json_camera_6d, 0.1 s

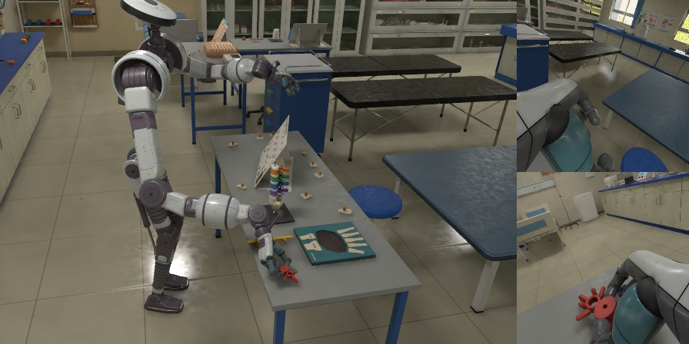R 106 389 1815, 64 77 6, -42 41 -81, 17, tips 25 32 133, 26 84 135, 9 55 80. L 210 -435 2602, 63 78 8, -40 41 -82, 31, tips 24 -23 135, 24 -94 137, 9 -54 93. Base. Camera 1210, 3 -89 -46
{"right": {"position": [0.106, 0.389, 1.815], "rotation": [0.644, -0.490, -0.587, -0.424, 0.410, -0.808], "gripper": 0.017, "thumb": [0.025, 0.032, 0.133], "index": [0.026, 0.084, 0.135], "middle": [0.009, 0.055, 0.080]}, "left": {"position": [0.210, -0.435, 2.602], "rotation": [0.670, -0.480, -0.566, -0.400, 0.409, -0.820], "gripper": 0.031, "thumb": [0.024, -0.023, 0.135], "index": [0.024, -0.094, 0.137], "middle": [0.009, -0.054, 0.093]}, "base": [0.000, 0.000, 0.000]}

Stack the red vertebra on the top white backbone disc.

{"right": {"position": [0.111, 0.346, 1.819], "rotation": [0.682, -0.459, -0.570, -0.394, 0.425, -0.815], "gripper": 0.002, "thumb": [0.025, 0.038, 0.131], "index": [0.027, 0.077, 0.133], "middle": [0.009, 0.055, 0.080]}, "left": {"position": [0.210, -0.435, 2.603], "rotation": [0.670, -0.480, -0.566, -0.400, 0.409, -0.820], "gripper": 0.031, "thumb": [0.024, -0.023, 0.135], "index": [0.024, -0.094, 0.137], "middle": [0.009, -0.054, 0.093]}, "base": [0.000, 0.000, 0.000]}
